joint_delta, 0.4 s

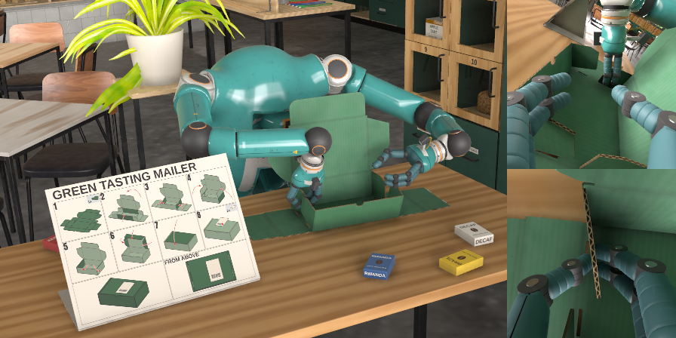R joints 101 46 -69 90 108 -100 -23, 434 -81 813, -46 1 -89, 0 100 1, 0, tips 0 -5 144, 12 7 145, -12 9 147. L joints 62 60 -29 86 142 -68 33, 531 121 896, -7 -98 -18, -92 -1 40, 43, tips 0 30 145, 12 -29 147, -12 -30 146. Torso joints 374. Base. Camera 2121 -964 1608, -86 38 -34, 42 90 -5

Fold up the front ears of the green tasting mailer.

R496500496505494505502501t500521488i500480491m500478489 L473484517487512443429501t500500500i500500499m500500501 B500500500
